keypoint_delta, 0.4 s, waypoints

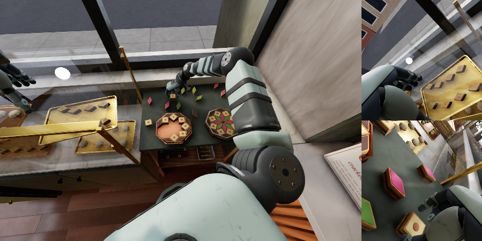R -48 590 540, 1 100 1, -100 1 1, 28, tips 12 12 104, 13 67 105, 5 37 62, -8 34 55. L -352 222 209, 0 100 0, 50 0 -87, 81, tips 13 10 103, 18 -89 104, 3 -89 105, -11 -90 102. Base. Head -30 58. Camera 615, 0 85 53, 100 0 0

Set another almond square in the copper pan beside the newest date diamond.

R499514503489500500509499500t500506500i500492500m500500499r500500500 L500500501 B500499500 E500497
